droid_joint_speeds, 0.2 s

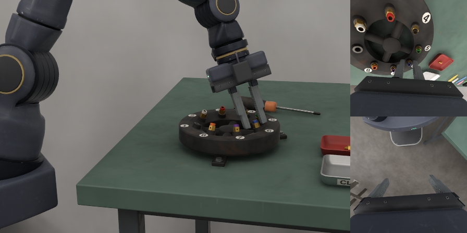R joints -31 26 21 75 -21 97 52, 377 11 295, 0 0 -100, 0 100 0, 110. L joints 49 5 -24 108 21 35 -109, 236 596 61, 34 16 -93, 27 92 26, 22. Torso joints 466. Camera 1119 -15 408, -85 43 -30, 45 89 -2

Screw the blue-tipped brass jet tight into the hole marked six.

[0.00, -0.01, 0.00, 0.01, 0.00, 0.00, 0.00, 0.00, -0.03, -0.15, -0.02, 0.01, -0.15, 0.12, 0.12, 0.80, 0.000]
